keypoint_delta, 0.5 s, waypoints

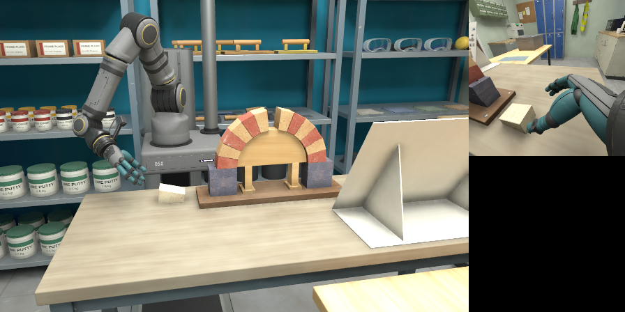R -256 340 929, 75 65 10, 14 0 -99, 70, tips 12 -2 105, 18 81 105, 3 81 106. Base. Camera 423, 0 30 95, 100 1 0

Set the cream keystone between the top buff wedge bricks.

R504518507501498499501498499t500499500i500499500m500500500 B500500500
